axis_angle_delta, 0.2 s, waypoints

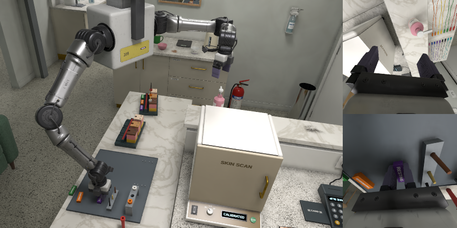R 274 -434 26, 0 0 -100, 87 49 0, 19. L 485 209 560, 0 0 -100, 0 100 0, 94. Base. Camera 1034 -961 1134, -48 68 -56, 78 62 7

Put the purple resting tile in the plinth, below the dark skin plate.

right position: -0.2 0.2 1.2; rotation: -0.86 0.50 0.01 0.9; gripper: 1.1
base: 0.0 0.0 0.0
